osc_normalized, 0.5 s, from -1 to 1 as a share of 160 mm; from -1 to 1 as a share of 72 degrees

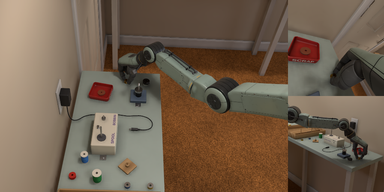R 838 -274 21, 5 -2 -100, 95 -30 5, 3, tips 20 41 149, 21 73 151, 8 52 89, -13 48 80. Camera 303 714 1051, 29 -64 -71, -89 -45 5

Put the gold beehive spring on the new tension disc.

[-0.001, 0.001, 0.213, 0.000, 0.000, 0.000, 1.00, 0.003, 0.032, -0.014, 0.007, -0.033, -0.014, 0.004, 0.001, -0.034, 0.000, 0.003, -0.030]
